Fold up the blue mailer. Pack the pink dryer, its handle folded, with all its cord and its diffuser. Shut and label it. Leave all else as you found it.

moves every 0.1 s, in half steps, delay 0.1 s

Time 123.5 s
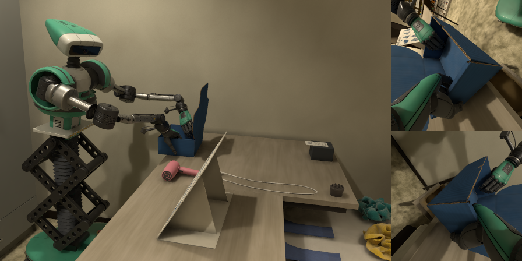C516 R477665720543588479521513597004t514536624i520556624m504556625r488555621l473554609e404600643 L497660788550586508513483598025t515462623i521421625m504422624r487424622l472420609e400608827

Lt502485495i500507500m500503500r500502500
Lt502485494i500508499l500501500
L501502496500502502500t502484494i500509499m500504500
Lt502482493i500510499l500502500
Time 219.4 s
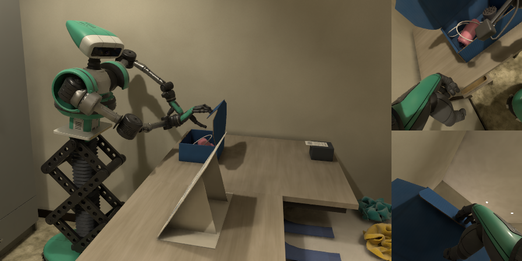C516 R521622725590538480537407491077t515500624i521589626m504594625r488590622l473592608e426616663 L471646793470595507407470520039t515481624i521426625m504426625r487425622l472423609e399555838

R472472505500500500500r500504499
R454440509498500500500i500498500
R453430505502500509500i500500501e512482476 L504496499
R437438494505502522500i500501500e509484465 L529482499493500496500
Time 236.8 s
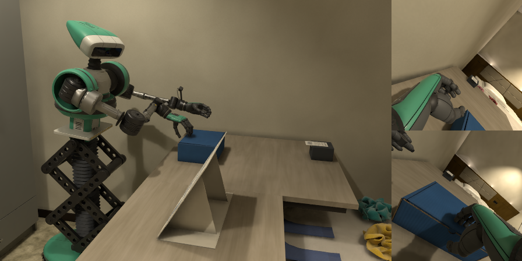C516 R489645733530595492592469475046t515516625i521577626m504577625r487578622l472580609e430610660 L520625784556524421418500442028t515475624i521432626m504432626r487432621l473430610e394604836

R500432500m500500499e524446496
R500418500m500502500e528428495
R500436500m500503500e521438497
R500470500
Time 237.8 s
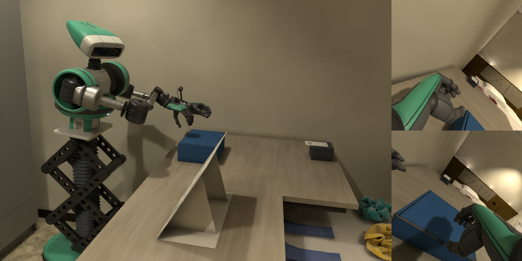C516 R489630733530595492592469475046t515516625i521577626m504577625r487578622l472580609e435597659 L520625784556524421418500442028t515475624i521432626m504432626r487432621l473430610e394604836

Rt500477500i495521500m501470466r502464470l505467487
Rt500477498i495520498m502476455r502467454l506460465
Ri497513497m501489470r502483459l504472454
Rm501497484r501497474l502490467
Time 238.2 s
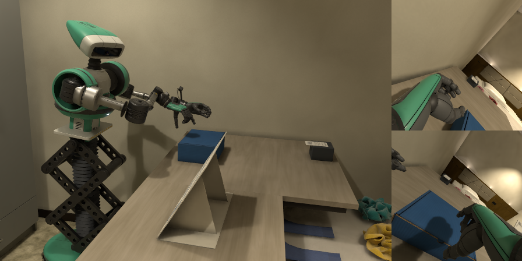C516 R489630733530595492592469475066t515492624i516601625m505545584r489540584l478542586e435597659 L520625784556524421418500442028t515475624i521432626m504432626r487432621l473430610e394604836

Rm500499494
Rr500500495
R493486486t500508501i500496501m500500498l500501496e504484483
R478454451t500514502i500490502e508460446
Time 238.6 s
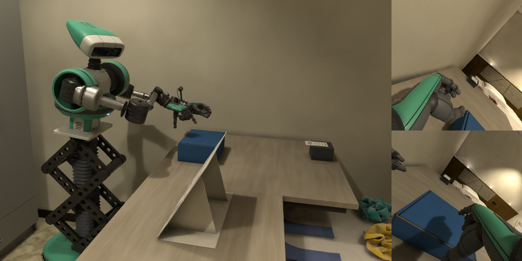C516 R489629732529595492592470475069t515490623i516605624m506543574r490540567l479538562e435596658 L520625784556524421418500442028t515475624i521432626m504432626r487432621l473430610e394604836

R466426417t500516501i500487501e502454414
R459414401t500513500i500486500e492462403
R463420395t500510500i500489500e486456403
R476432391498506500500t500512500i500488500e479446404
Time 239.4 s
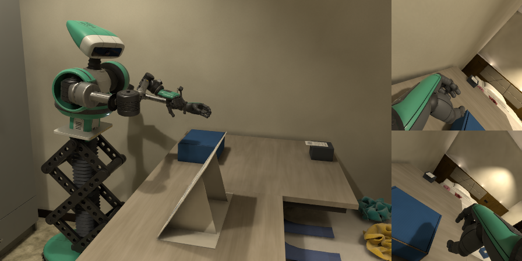C516 R481606692531594487589467468024t515520625i516575625m506543574r490540566l479539559e427580622 L520625784556524421418500442028t515475624i521432626m504432626r487432621l473430610e394604836

R536486361491528496500t500500499i499497500m500500501r500501500l501500500e452490430
R536486359491528496500i500498500m500500501e450490438
R530486359491528496500t500510498i500490498m500500499r500500499l500500499e447492441
R520486358491528494500t500498501i499500500m500501500r500499500l500500501e446494445
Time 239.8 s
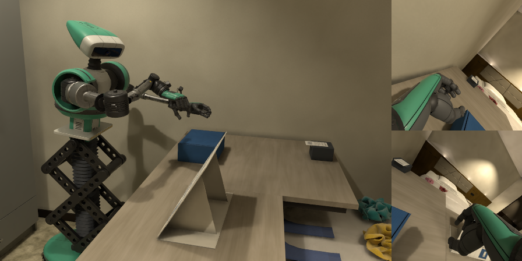C516 R488603664530592475580462454021t515522624i516572625m506543574r490541566l479539559e417579609 L520625784556524421418500442028t515475624i521432626m504432626r487432621l473430610e394604836

R507486359491526494500t500503500i500496499l499500500e441494448
R493486360491526494500t499495501i499506501m500500501r500500501l500500501e435494448
R482482359491526496500i500503501e429492449
R476484360491526496500e429494455
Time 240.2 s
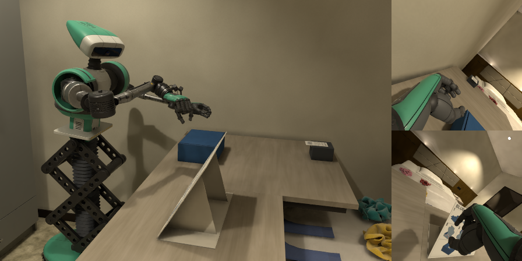C516 R488600631527589464567456441018t515524624i515570625m506544574r490540566l478539560e403577598 L520625784556524421418500442028t515475624i521432626m504432626r487432621l473430610e394604836

R474484359491528496500e431496462
R472484359491528496500e432496468
R468484360491526496500e431496472
R459482363491526494500
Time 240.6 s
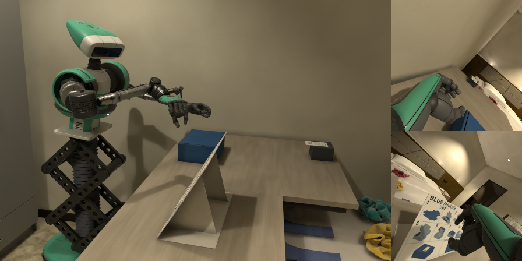C516 R483597606523586455556451433019t515523624i515571626m506543574r490540566l478539560e389576591 L520625784556524421418500442028t515475624i521432626m504432626r487432621l473430610e394604836

R447484369491526494500
R435482376491526496500
R423482381491526496500
R418482384491526496500
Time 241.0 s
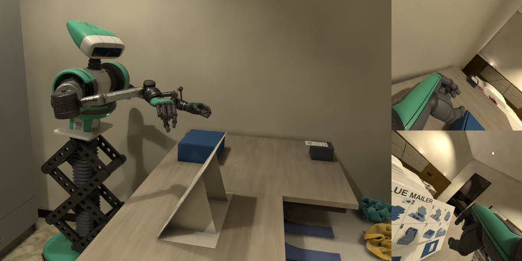C516 R469593576516583446540444427019t515523624i515571626m506543574r490540566l478539560e373577588 L520625784556524421418500442028t515475624i521432626m504432626r487432621l473430610e394604836

R414482385491526496500
R414482385491526496500
R411482386491526496500
R408482394491526496500
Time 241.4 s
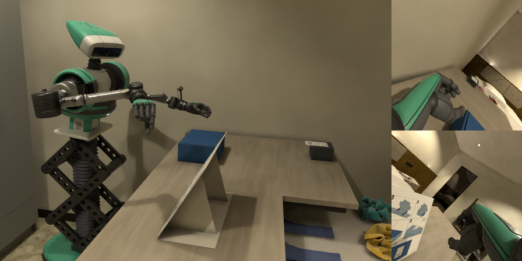C516 R453590556509579440526439425019t515523624i515571626m506543574r490540566l478539560e357576588 L520625784556524421418500442028t515475624i521432626m504432626r487432621l473430610e394604836

R399484404491526496500
R390484414491526494500
R381484424491526494500
R376482429493526496500e421498525
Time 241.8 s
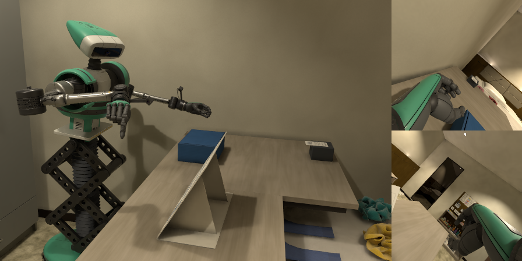C516 R432587537501575434510434425019t515523624i515571626m506543574r490540566l478539560e341574591 L520625784556524421418500442028t515475624i521432626m504432626r487432621l473430610e394604836

R373482432493526496500e427502529
R373484432493526496500
R373484432491526496500
R373482432491524496500
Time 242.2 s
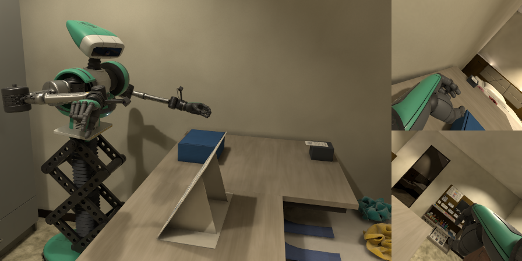C516 R406583523491572431495431428019t515523624i515571626m506543574r490540566l478539560e327574597 L520625784556524421418500442028t515475624i521432626m504432626r487432621l473430610e394604836

R391486443493522496500
R436492469
hold
hold
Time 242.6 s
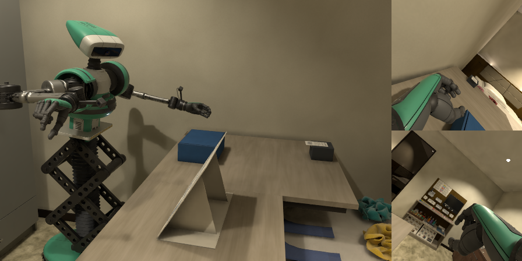C516 R387581514485570430485428432019t515523624i515571626m506543574r490540566l478539560e321573601 L519625784556524421418500442028t515475624i521432626m504432626r487432621l473430610e394604836

hold
hold
hold
L501496502504498499500
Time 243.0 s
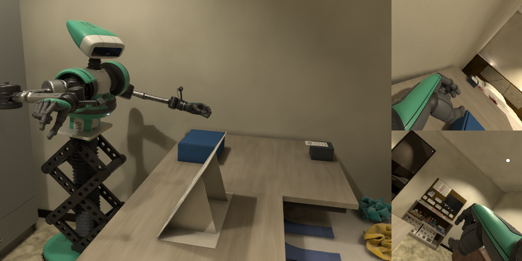C516 R388581514484569430485428432019t515523624i515571626m506543574r490540566l478539560e322573601 L520625784556524421418500442028t515475624i521432626m504432626r487432621l473430610e394604836

L505496505509496498500
L506494508513494497500e501508496
L507494512517492498500e500514494
L507492514521490499500e498518493
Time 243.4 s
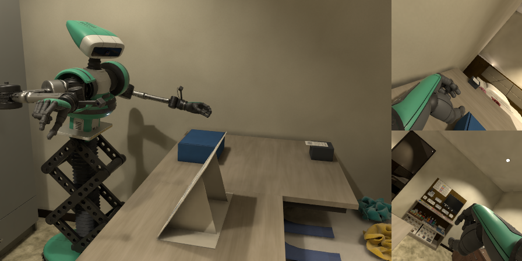C516 R388581514484569430485428432019t515523624i515571626m506543574r490540566l478539560e322573601 L521625785559529424420505440028t515475624i521432626m504432626r487432621l473430610e394606835

L506494516525490500500e500518492
L506498516530490504500e501520490
L504498516534490505500e501522488
L499504512537494509500e502526486
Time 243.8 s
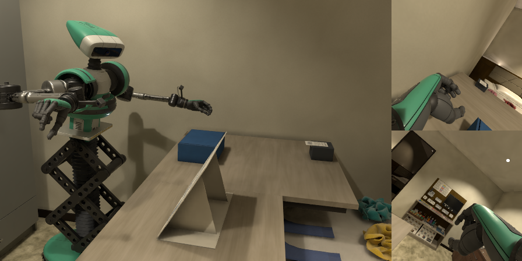C516 R388581514484569430485428432019t515523624i515571626m506543574r490540566l478539560e322573601 L522625789563545437425518437028t515475624i521432626m504432626r487432621l473430610e394609834

L494506509540498514500e502528486
L489510503543502517500e504528485
L482512497544510522500e506528483
L475514492544516524500e507528481
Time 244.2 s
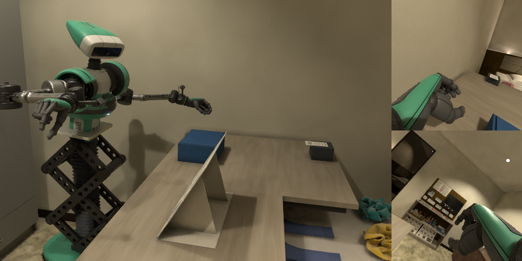C516 R388581514484569430485428432019t515523624i515571626m506543574r490540566l478539560e322573601 L521627791558565451422526442028t515475624i521432626m504432626r487432621l473430610e395615830

L469512484543526525500e509528480
L463514476543532525500e509528480
L456510470542540523500e512528478
L453508465540546521500e512526478
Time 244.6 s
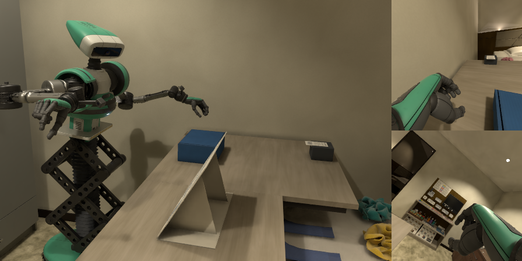C516 R388581514484569430485428432019t515523624i515571626m506543574r490540566l478539560e322573601 L513630788537586464409526466028t515475624i521432626m504432626r487432621l473429610e397621826

L449504464536552520500e514524479
L449500464533554515500e516520479
L449496466530556512500e516520479
L451492467529556507500e516518479
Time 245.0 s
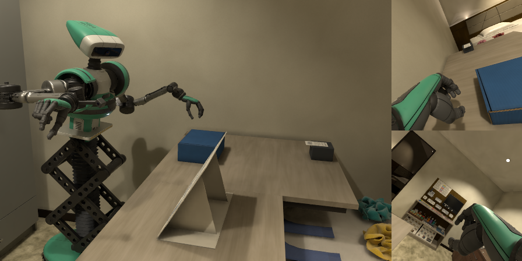C516 R388581514484569430485428432019t515523624i515571626m506543574r490540566l478539560e322573601 L501631780515597479402517511028t515475624i521432626m504432626r487432621l473429610e399626822

L454492472525554506500e515514481
L459492475520550503500e512512485
L466492481516544500500e512512486
L471494484513538499500e511510488
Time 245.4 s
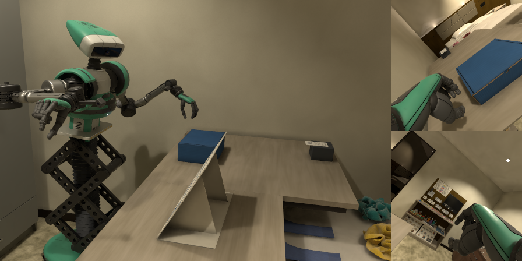C516 R388581514484569430485428432019t515523624i515571626m506543574r490540566l478539560e322573601 L492630776508599489411512543028t515475624i521432626m504432626r487432621l473429610e401629818

L476492488510530501500e511506490
L484494492506520500500e506504493
L491496496504512499500e503502497
hold
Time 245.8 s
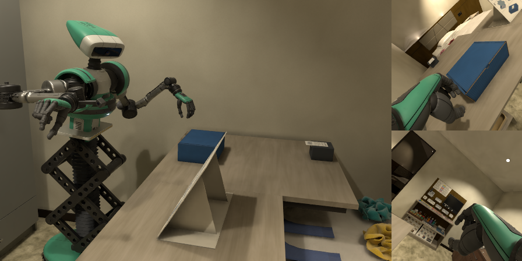C516 R388581514484569430485428432019t515523624i515571626m506543574r490540566l478539560e322573601 L488629774507600495421509561028t515475624i521432626m504432626r487432621l473429610e403630817

hold
hold
hold
L500500500 B501499504
B502498510
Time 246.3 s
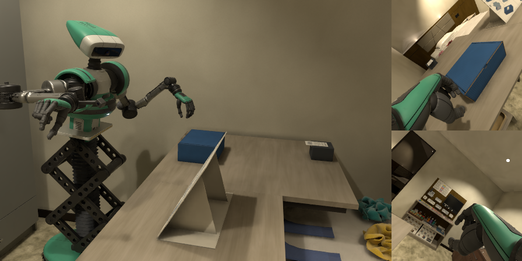C516 R388581514484569430485428432019t515523624i515571626m506543574r490540566l478539560e322573601 L488629774507600495421509561028t515475624i521432626m504432626r487432621l473429610e403630817

B503497518
B505496525
B507494532
B508493539
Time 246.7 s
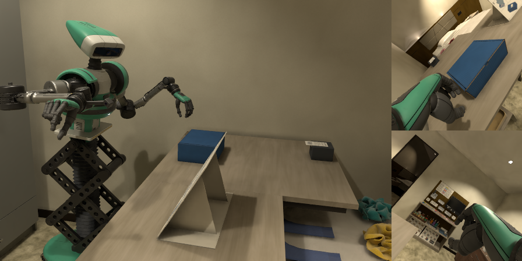C516 R400581514489569429489428431019t515523624i515571626m506543574r490540566l478539560e331573596 L486629779508600495418509557028t515475624i521432626m504432626r487432621l473429610e398630817

B509492546
R500500498 B511491553
B512489558
B513489564
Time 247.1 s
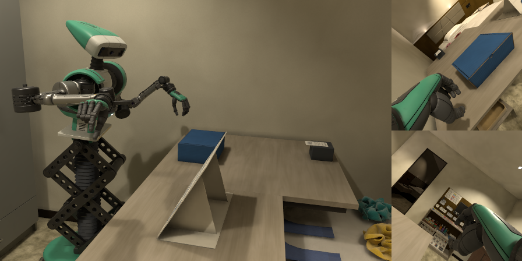C516 R430581516498569428498428431019t515523624i515571626m506543574r490540566l478539560e352573588 L480629790508600496411509545028t515475624i521432626m504432626r487432621l473429610e386630816

B514488569
B516487574
B516486578
B517486582
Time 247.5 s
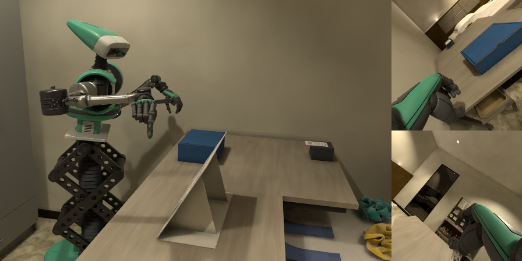C516 R473581526512569429512428432019t515523624i515571626m506543574r490540566l478539560e384573582 L468629805509600498404509527028t515475624i521432626m504432626r487432621l473429610e371630812

B518486585
B519485587
B519485589
B519485591
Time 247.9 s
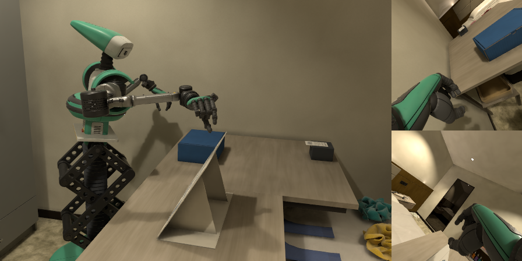C516 R522581550529570434528428436019t515523624i515571626m506543574r490540566l478539560e422573583 L450629820509600500400509503028t515475624i521432626m504432626r487432621l473429610e354630803

B519485591
B519484591
B519485590
B519485589
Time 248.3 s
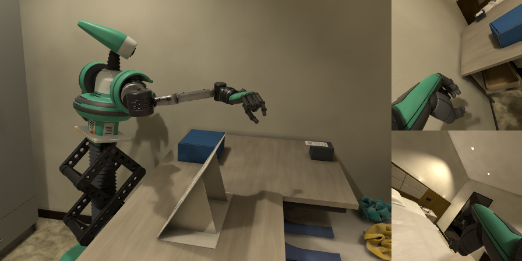C516 R566581588544570443543428445019t515523624i515571626m506543574r490540566l478539560e461573594 L428629830509600502403509478028t515475624i521432626m504432626r487432621l473429610e339630790

B518485587
B518485585
B517486582
B516487578
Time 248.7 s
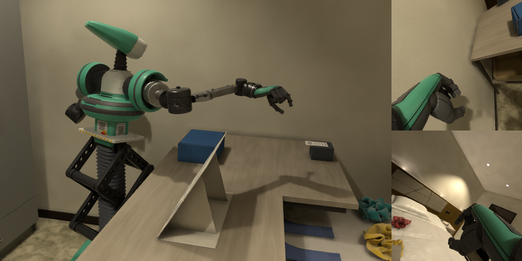C516 R597581633557570456555428457019t515523624i515571626m506543574r490540566l478539560e494573613 L405629835508600504411509455028t515475624i521432626m504432626r487432621l473429610e329630774

B515488574
B515488570
B513488565
B512490559
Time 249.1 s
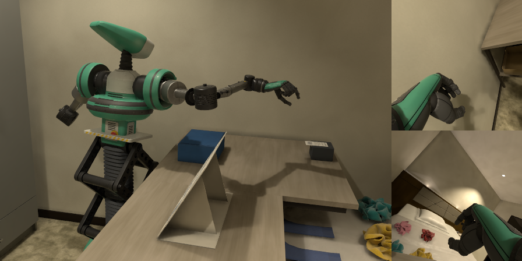C516 R614581676565569468563428470019t515523624i515571626m506543574r490540566l478539560e517573635 L385629834507600506422509438028t515475624i521432626m504432626r487432621l473429610e323630759

B511491552
B510492546
B508493539
B506494533
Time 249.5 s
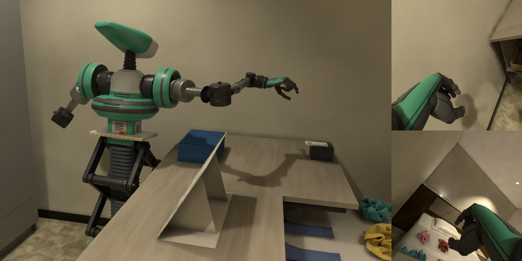C516 R621581708568570478566428479019t515523624i515571626m506543574r490540566l478539560e529573652 L371629831506600507432509427028t515475624i521432626m504432626r487432621l473429610e321630749

B505495525
B504497518
B502498510
hold
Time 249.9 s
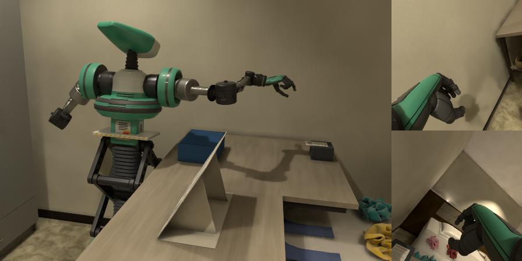C516 R623581722570570483568428483019t515523624i515571626m506543574r490540566l478539560e534573659 L365629829505600507437509423028t515475624i521432626m504432626r487432621l473429610e320630745

hold
hold
hold
hold
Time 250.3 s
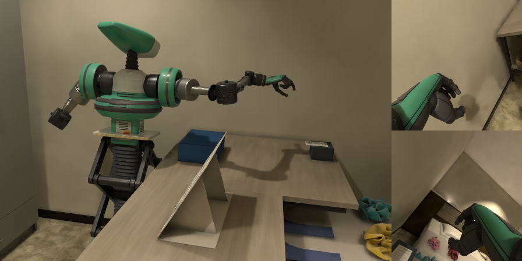C516 R623581723570569483568428484019t515523624i515571626m506543574r490540566l478539560e534573659 L365629829505600507437509423028t515475624i521432626m504432626r487432621l473429610e320630745

R508538508
R514574516499500498500
R519598521499498496500
R521598522499498496500
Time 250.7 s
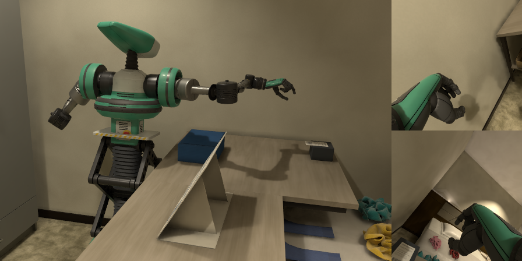C516 R624590725570569483567427484019t515523624i515571626m506543574r490540566l478539560e536573661 L365629829505600507437509423028t515475624i521432626m504432626r487432621l473429610e320630745

R520598520
R519596521499500498500
R517596521499498496500
R519596521
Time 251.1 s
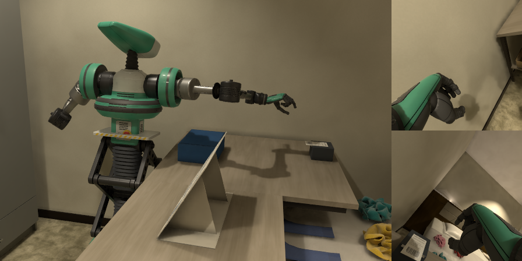C516 R629613730573567483565425485019t515523624i515571626m506543574r490540566l478539560e541574669 L365629829505600507437509423028t515475624i521432626m504432626r487432621l473429610e320630745

R520596520500498498500
R517596521500500498500
R517596521499500496500
R515588520
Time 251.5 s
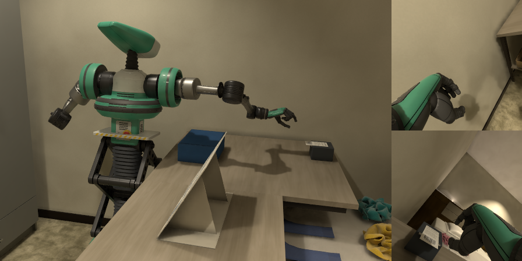C516 R633632733574565483563424485019t515523624i515571626m506543574r490540566l478539560e546577681 L365629829505600507437509423028t515475624i521432626m504432626r487432621l473429610e320630745

R511556513
R503522505
hold
hold
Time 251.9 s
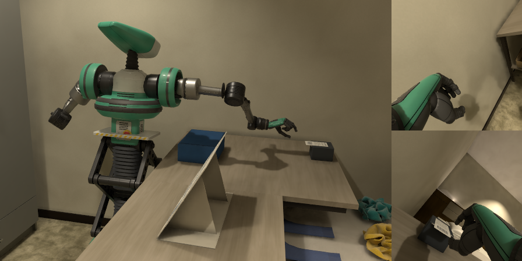C516 R635640735575564483563423486019t515523624i515571626m506543574r490540566l478539560e547579687 L365629829505600507437509423028t515475624i521432626m504432626r487432621l473429610e320630745

hold
hold
R517520496498498493500
R535540491497498487500
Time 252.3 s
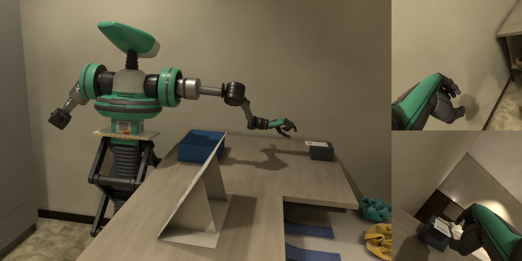C516 R635640735575564483563423486019t515523624i515571626m506543574r490540566l478539560e547580688 L365629829505600507437509423028t515475624i521432626m504432626r487432621l473429610e320630745

R544554489496498483500
R544550489496498483500
R540536490497498487500
R535520491
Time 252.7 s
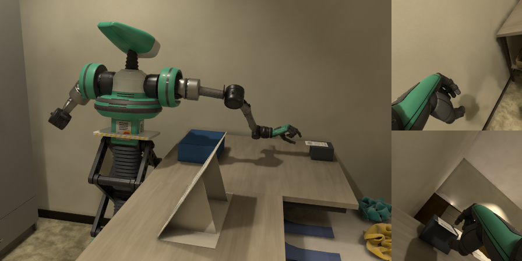C516 R644649732582555482554416489019t515523624i515571626m506543574r490540566l478539560e548587701 L365629829505600507437509423028t515475624i521432626m504432626r487432621l473429610e320630745

R535508492e497518534
R535504492
R535500492500500498500
R531504491
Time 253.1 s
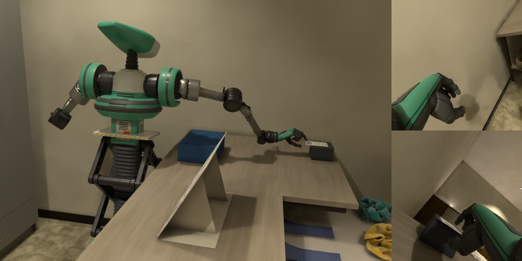C516 R652651731583553482552415489019t515523624i515571626m506543574r490540566l478539560e547591707 L365629829505600507437509423028t515475624i521432626m504432626r487432621l473429610e320629745

R520502495
hold
hold
R500498500
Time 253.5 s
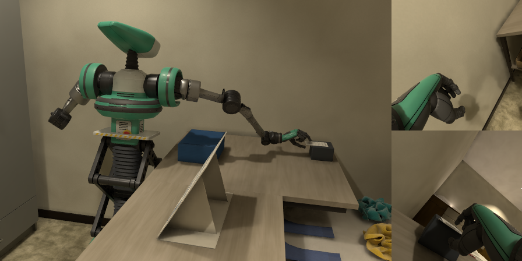C516 R655651730583553482552415489019t515523624i515571626m506543574r490540566l478539560e547593708 L365629829505600507437509423028t515475624i521432626m504432626r487432621l473429610e320629745

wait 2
R500498500t500505501i499495500
hold
R494494500t500505500i500494500
R489492503t500506500i500493500
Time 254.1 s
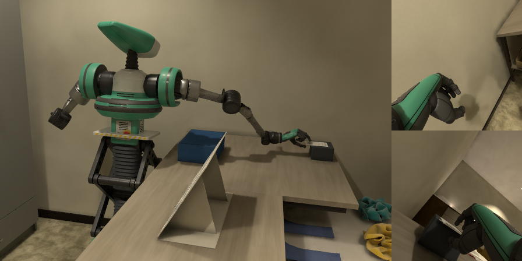C516 R655651730583553482552415489013t515527625i515567626m506543574r490540566l478539560e547593708 L365629829505600507437509423028t515475624i521432626m504432626r487432621l473429610e320629745

R483490502t500506500i501494500
R481492503i501493500
R476488504t500505500i501493500
R473484508t500506500i500494500
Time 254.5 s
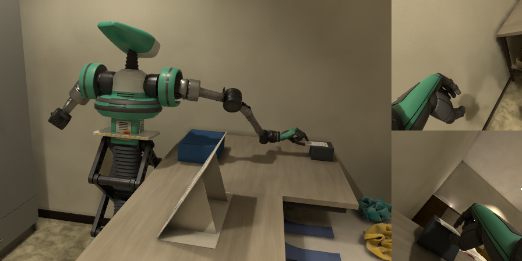C516 R651650731583553482552415489004t515533625i516560626m506543574r490540566l478539560e548589704 L365629829505600507437509423028t515475624i521432626m504432626r487432621l473429610e320629745

R465474508t500506500i501493500
R459466506t500506499i501494499
R457454506t500506499
R460442502501500502500i500495498
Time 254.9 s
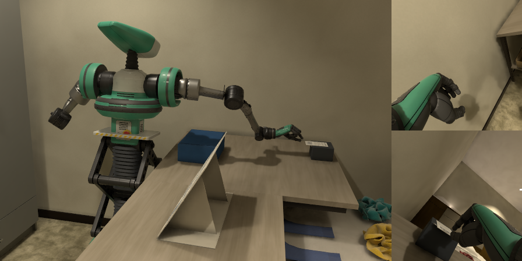C516 R644644732583553482552415489000t515539625i517552626m506543574r490540566l478539560e548583695 L365629829505600507437509423028t515475624i521432626m504432626r487432621l473429610e320629745

R466418497500500506500t501508497i501492497m500500498r500500498l500500498
R471394493501500511500t501504499i501495499m500500497r500500497l501500497e483468407
R474380487501500511500m500500497e473478402
R473380485503500511500m500500497r500500497l501500497e470482416
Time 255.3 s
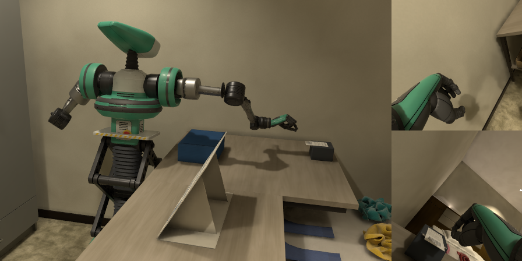C516 R637627732580558483556418488000t515540624i517552626m506543572r490540564l479539558e545577678 L365629829505600507437509423028t515475624i521432626m504432626r487432621l473429610e320630745

R474380487503500511500t501505498i501494498m500500497r500501498l500501498e470486430
R474380487501500513500t500505498r500501498
R476380490501500511500i500496498
R474380487503500511500
